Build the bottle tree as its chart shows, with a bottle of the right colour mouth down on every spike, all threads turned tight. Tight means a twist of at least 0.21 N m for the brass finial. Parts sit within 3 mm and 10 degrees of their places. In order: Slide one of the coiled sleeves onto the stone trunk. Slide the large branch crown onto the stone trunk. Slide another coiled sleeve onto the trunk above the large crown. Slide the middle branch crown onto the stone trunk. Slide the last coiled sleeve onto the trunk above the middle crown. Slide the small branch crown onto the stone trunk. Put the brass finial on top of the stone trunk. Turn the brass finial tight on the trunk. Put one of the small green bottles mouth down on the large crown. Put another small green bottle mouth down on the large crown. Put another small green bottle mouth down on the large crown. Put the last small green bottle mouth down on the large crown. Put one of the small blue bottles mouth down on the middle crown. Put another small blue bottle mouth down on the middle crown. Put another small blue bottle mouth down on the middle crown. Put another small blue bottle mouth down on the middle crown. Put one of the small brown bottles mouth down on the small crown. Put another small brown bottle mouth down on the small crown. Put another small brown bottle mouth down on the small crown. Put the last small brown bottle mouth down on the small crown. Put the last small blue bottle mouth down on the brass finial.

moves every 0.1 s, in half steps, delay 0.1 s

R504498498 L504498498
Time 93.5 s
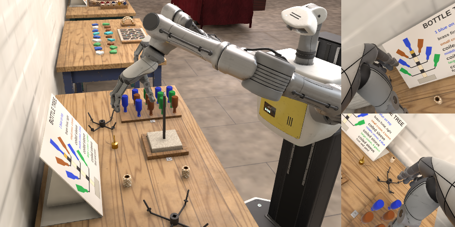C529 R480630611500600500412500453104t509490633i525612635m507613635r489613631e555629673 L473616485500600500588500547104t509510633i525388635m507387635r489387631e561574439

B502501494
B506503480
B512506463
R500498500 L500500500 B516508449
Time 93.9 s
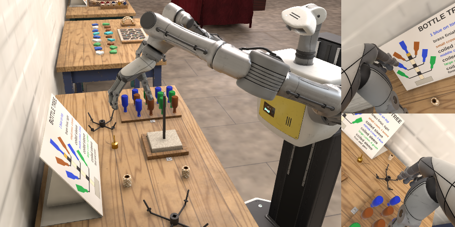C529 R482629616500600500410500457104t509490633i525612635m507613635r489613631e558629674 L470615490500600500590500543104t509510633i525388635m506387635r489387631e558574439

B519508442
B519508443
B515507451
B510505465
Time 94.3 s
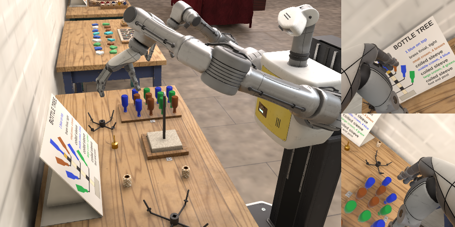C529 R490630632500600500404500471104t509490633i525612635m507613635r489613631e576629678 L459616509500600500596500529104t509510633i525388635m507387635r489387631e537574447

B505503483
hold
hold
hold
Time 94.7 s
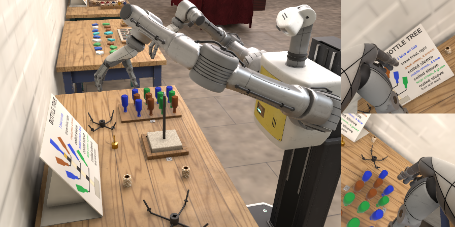C529 R495629638500600500403500477104t509490633i525612635m507613635r489613631e583629679 L456616517500600500597500523104t509510633i525388635m507387635r489387631e529574450

hold
hold
Lr500501500
Lr499519501
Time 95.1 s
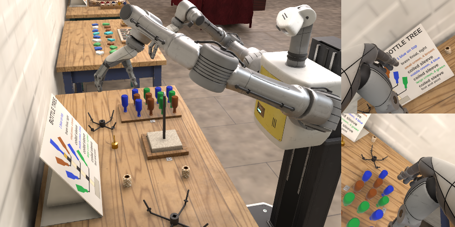C529 R495630638500600500403500477104t509490633i525612635m507613635r489613631e583629679 L456616518500600500597500523104t509510633i525388635m507387635r489387631e529574450

Lr499551488
Li501500500r500565456
Lr501544445
Lr502517459
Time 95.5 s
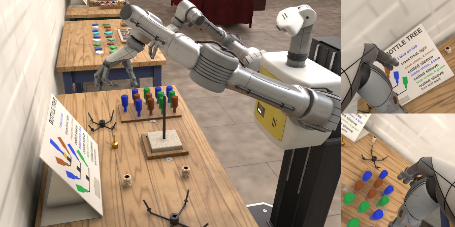C529 R495630638500600500403500477104t509490633i525612635m507613635r489613631e583629679 L456616517500600500597500523104t509510633i525388635m507387635r488451602e530574450

Lr501502484
Lr501500493
L503502495t500497501i500502501m500501500r500499496
L508528474507500503500t501493501i500505501m500505500
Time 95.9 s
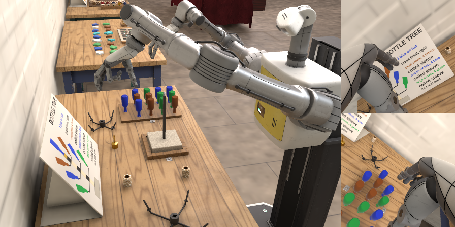C529 R495630638500600500403500477104t509490633i525612635m507613635r489613631e583629679 L456616517500600500597500523104t509510633i526388635m507387635r489457573e529574450

L513560451515500503500t501490501i500509501m500508500
L515578438519500503500t502490500i500508499m500510500
L515580436519500503500t501491499i500503498m500511500
L514578441519500503500t501491500m500511500
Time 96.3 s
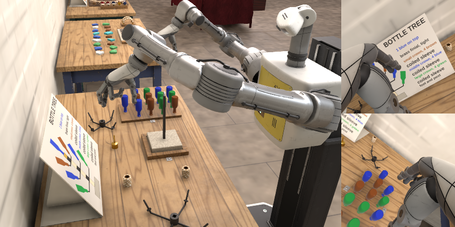C529 R495629638500600500403500477104t509490633i525612635m507613635r489613631e583629679 L457627509498600508597500523087t510500634i526399638m506396635r489456572e531581436

L516578442519500503500t501491500i500503499m500511500
L516578440517500505500t502490500i500507500m500510500
L515578438517500505500t502490500i500510500m500511500
L515578438519500503500t500497500i500510500m500505500
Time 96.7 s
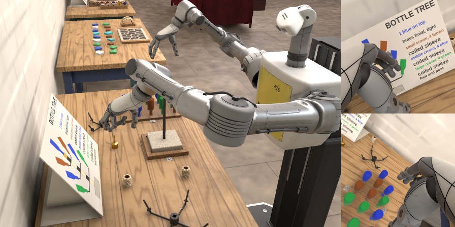C529 R495630638500600500403500477104t509490633i525612635m507613635r489613631e583629679 L460647495494597523597501523062t513486634i525405635m506411635r489456572e536593418

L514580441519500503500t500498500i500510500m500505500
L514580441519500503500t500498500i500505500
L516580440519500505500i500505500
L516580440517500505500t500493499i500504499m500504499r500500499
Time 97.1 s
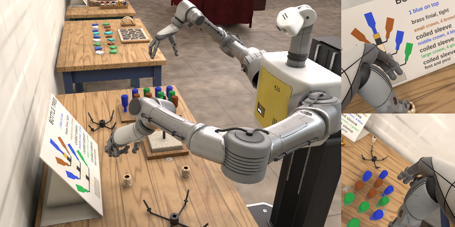C529 R495630638500600500403500477104t509490633i525612635m507613635r489613631e583629679 L463665483492593537597500523050t513483634i525415635m506418635r489456572e544607403

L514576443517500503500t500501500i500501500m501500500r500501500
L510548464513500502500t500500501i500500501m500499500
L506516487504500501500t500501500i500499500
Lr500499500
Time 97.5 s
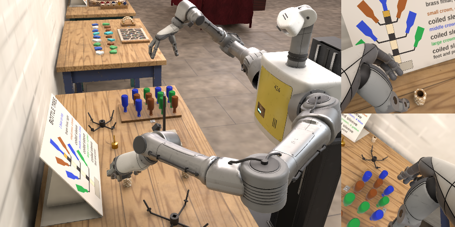C529 R495629638500600500403500477104t509490633i525612635m507613635r489613631e583629679 L465678474490588546597500522048t513481634i525417636m507418635r489457572e553618393

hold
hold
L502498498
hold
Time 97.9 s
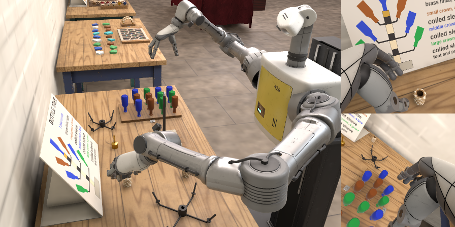C529 R495630638500600500403500477104t509490633i525612635m507613635r489613631e583629679 L465678474490588546597500522047t514480634i525418635m506418635r489456571e554618393

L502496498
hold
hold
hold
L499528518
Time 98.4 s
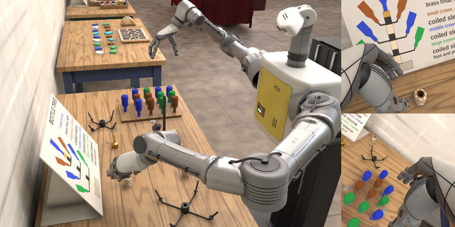C529 R495630638500600500403500477104t509490633i525612635m507613635r489613631e583629679 L465677474490588546597500522047t514480634i525418635m506418635r489456571e554618393

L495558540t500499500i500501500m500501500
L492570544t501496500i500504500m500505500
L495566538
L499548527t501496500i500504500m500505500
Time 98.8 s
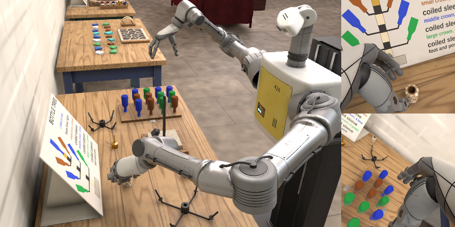C529 R495630638500600500403500477104t509490633i525612635m507613635r489613631e583629679 L463688480490588546597500522044t514479634i525419635m506419635r489456572e549625398

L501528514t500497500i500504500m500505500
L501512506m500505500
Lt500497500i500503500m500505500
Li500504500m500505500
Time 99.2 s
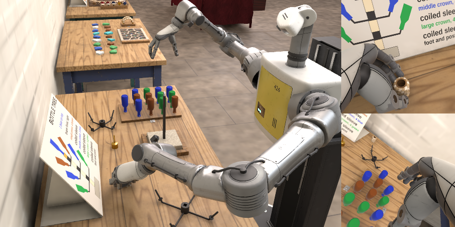C529 R495629638500600500403500477104t509490633i525612635m507613635r489613631e583629679 L463696484490588546597500522034t514475634i525424635m506426635r489456572e546630401

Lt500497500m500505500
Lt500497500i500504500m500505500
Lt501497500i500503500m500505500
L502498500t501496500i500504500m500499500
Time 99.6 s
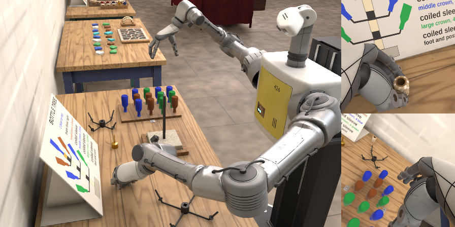C529 R495630638500600500403500477104t509490633i525612635m507613635r489613631e583629679 L463696485490588546597500522026t515472634i525428635m506432635r489456572e546630401

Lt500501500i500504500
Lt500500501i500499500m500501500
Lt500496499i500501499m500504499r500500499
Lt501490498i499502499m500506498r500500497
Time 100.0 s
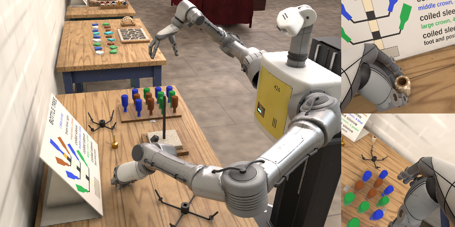C529 R495630638500600500403500477104t509490633i525612635m507613635r489613631e583629679 L463696485490588545597500522025t515472634i526431635m506432635r489456572e546630401

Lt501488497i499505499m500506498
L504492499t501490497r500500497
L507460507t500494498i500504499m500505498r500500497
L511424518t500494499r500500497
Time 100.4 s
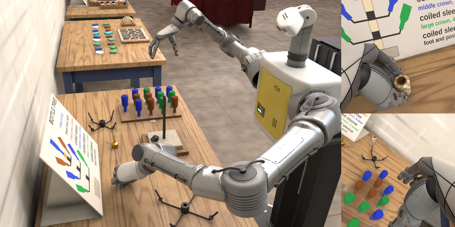C529 R495630638500600500403500477104t509490633i525612635m507613635r489613631e583629679 L463695485490588545597500522021t515469634i525430635m507434635r489456568e546630401

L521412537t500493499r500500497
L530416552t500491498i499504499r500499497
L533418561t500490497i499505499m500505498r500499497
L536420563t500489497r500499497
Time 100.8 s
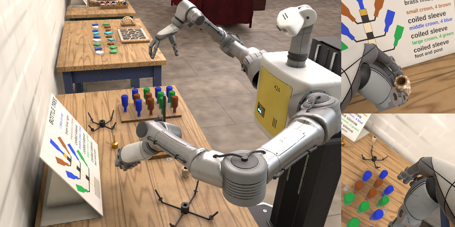C529 R495630638500600500403500477104t509490633i525612635m507613635r489613631e583629679 L467678492489588546597500523021t515470634i526431635m507435635r489456564e544621402

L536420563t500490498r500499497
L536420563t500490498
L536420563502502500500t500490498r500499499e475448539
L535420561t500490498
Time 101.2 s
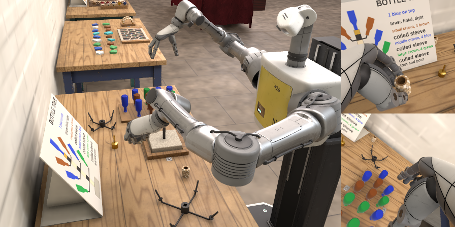C529 R495630638500600500403500477104t509490633i525612635m507613635r489613631e583629679 L474661506489588546597500523021t515470634i526431635m507435635r489454561e539611409

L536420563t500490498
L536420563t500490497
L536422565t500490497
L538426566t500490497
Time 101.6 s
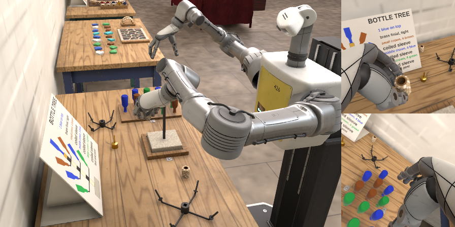C529 R495630638500600500403500477104t509490633i525612635m507613635r489613631e583629679 L481643520489588546597500522021t515469634i526431635m507435635r489454560e534599418

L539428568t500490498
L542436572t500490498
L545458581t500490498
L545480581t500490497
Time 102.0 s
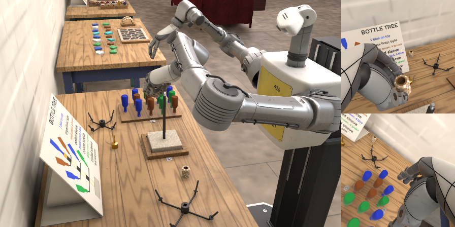C529 R495630638500600500403500477104t509490633i525612635m507613635r489613631e583629679 L489628536490588546598500522021t515469634i526431635m507435635r489454560e530588432

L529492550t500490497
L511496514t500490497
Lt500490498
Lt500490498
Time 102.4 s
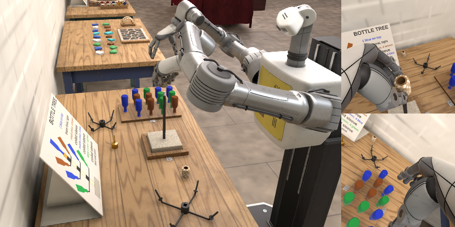C529 R495630638500600500403500477104t509490633i525612635m507613635r489613631e583629679 L495626548490588546598500522020t515469634i526431635m507435635r489454560e527584443

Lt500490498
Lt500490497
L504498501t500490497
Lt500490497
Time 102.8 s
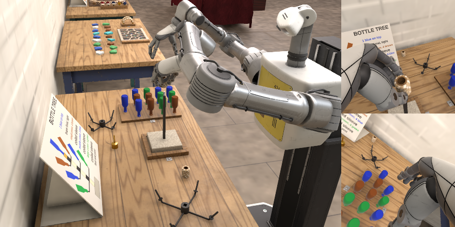C529 R495630638500600500403500477104t509490633i525612635m507613635r489613631e583629679 L495626547490588546598500522021t515469634i526431635m507435635r489454560e527584443

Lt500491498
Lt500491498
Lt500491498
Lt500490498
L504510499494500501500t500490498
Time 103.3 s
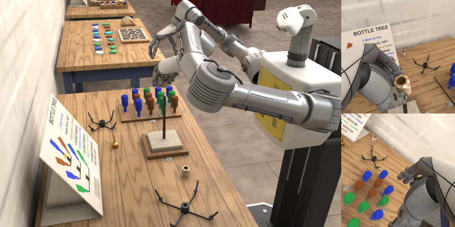C529 R495630638500600500403500477104t509490633i525612635m507613635r489613631e583629679 L495626548490588546598500522021t515470634i526431635m507435635r489454560e527584443

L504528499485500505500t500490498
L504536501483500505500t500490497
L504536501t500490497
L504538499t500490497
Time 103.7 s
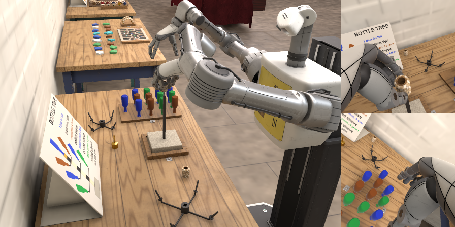C529 R495629638500600500403500477104t509490633i525612635m507613635r489613631e583629679 L496630547488591540598503522021t515470634i526431635m507435635r489454560e526583447

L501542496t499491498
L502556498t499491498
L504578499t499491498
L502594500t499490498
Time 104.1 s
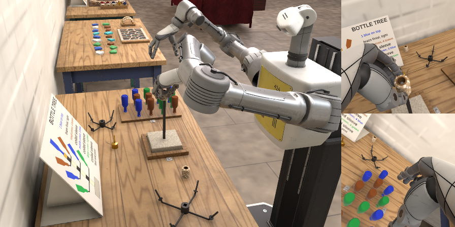C529 R495629638500600500403500477104t509490633i525612635m507613635r489613631e583629679 L496641547488592538598504522021t515470634i526431635m507435635r489454560e525589447

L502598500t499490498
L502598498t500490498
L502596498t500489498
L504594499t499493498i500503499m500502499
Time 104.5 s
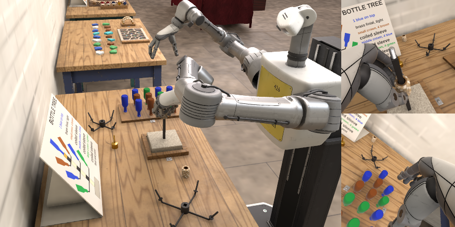C529 R495629638500600500403500477104t509490633i525612635m507613635r489613631e583629679 L496663547488592538598504522021t515470634i526432635m507436635r489454560e522601449

L504592499t499493498
L502578498t499493498
L502552500t499493499
L502526500t499493498m500503499
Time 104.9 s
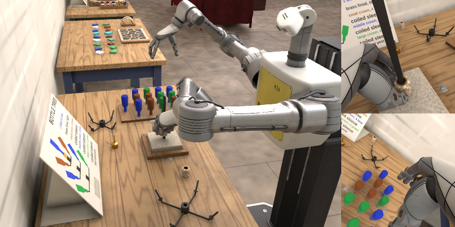C529 R495630638500600500403500477104t509490633i525612635m507613635r489613631e583629679 L496683547488592538598504522021t515470634i526431635m507435635r489454560e520614451

Lt499492498i499504499
Lt499490498m500503499
Lt500490498i499505499m500504499
Lt500490498
Lt500495499i499502499m500502499
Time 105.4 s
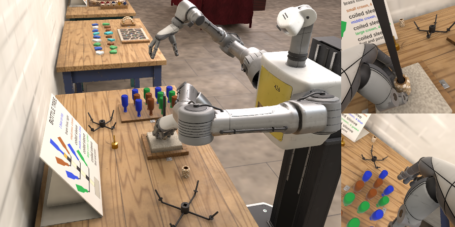C529 R495630638500600500403500477104t509490633i525612635m507613635r489613631e583629679 L496686547487592538597504522021t515470634i526431635m507435635r489454560e520616451

Lt500500499i500499500m500500499
L502500500t500501500m500499500
Li500499500
L504492497t500501500i500499500m500498500
L507482493i500498500m500498500
L507462480t499504500i500495500m500495500
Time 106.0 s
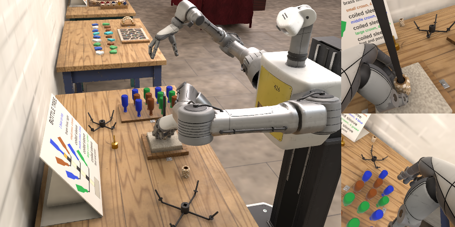C529 R495630638500600500403500477104t509490633i525612635m507613635r489613631e583629679 L496686547488592538598504522024t515472634i526430635m507434635r489454560e520616451

L508438464t499508500i500492500m500488501r500502505
L503436440t499508500i500491500m500487500r500501506
L495460416502498500500t499504500m500491500r500501506
L488482401m500496500r500501506
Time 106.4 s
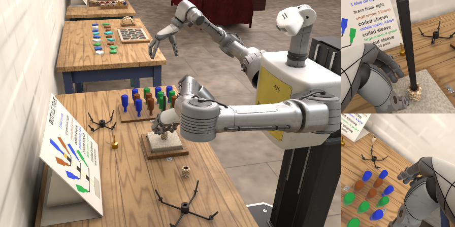C529 R495630638500600500403500477104t509490633i525612635m507613635r489613631e583629679 L497676540487592538597504522040t514479634i526422635m507423635r489455565e522608443

L485494395502498500500
L487500395502496500500r500501503
L489502396502496500500
L491502396502498498500r500500501
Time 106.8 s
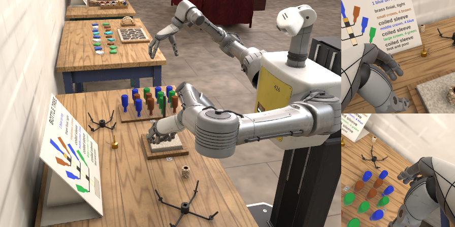C529 R495629638500600500403500477104t509490633i525612635m507613635r489613631e583629679 L493674517486591539597504524045t514480634i526419635m507419635r489456570e532605420

L493502394502498498500
L497504393502496500500
L499504394502496500500
L501504394502498500500
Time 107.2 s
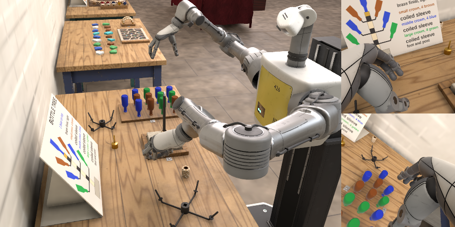C529 R495630638500600500403500477104t509490633i525612635m507613635r489613631e583629679 L492674494486590540596503526045t514480634i526419635m507419635r489456571e547604401

L505504395504498499500
L511504394
L516502396502496500500
L520502397502496500500e586480458
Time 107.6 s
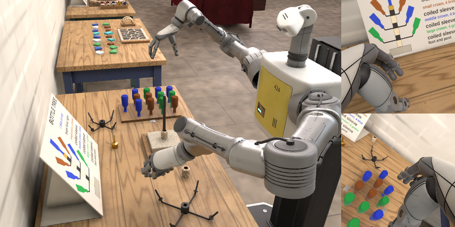C529 R495630638500600500403500477104t509490633i525612635m507613635r489613631e583629679 L493676471486590542596502528045t514480634i526419635m507419635r489456571e566603386

L526502398502496500500e589478463
L533500401504498499500e588480472
L539500401504498499500
L546500406502498500500
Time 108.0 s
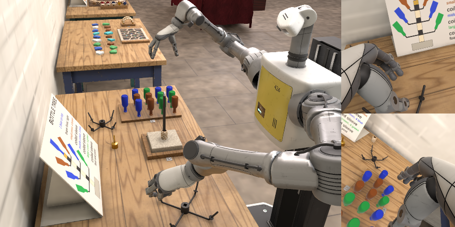C529 R495630638500600500403500477104t509490633i525612635m507613635r489613631e583629679 L498676449485589543595501530045t514480634i526419635m507419635r489456571e586598377

L555500409502496500500
L544500431
L523500467
hold
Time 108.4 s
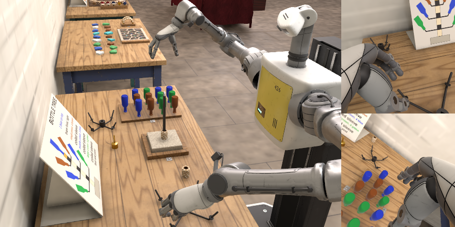C529 R495629638500600500403500477104t509490633i525612635m507613635r489613631e583629679 L508676430484588544595501533045t514480634i526419635m507419635r489456571e606595374

hold
hold
hold
L513498524502514500500
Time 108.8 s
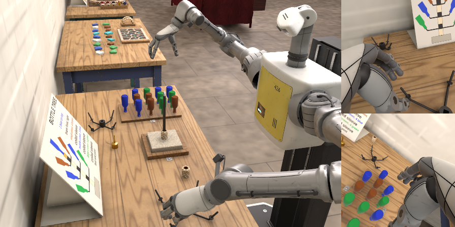C529 R495630638500600500403500477104t509490633i525612635m507613635r489613631e583629679 L508676430484588544595501532045t514480634i526419635m507419635r489456571e607595374

L521498547502530500500
L524498555500534500500
L524500553500532500500
L516500534500520500500
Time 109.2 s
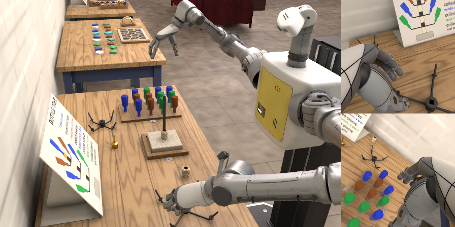C529 R495629638500600500403500477104t509490633i525612635m507613635r489613631e583629679 L512676438493588546599500516045t514480634i526419635m507419635r489456571e606595374

hold
L502498502502502500500
hold
hold
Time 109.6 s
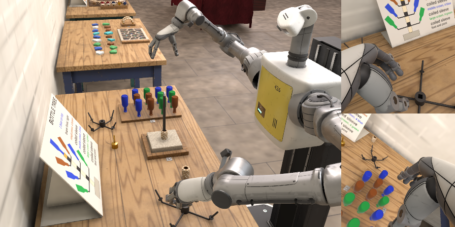C529 R495629638500600500403500477104t509490633i525612635m507613635r489613631e583629679 L514676442497588547600500507045t514480634i526419635m507419635r489456571e605596374

L502534520
L501568540t500499500i500501500m500501500
L500580547t501495500i500504500m500504500
L499572541
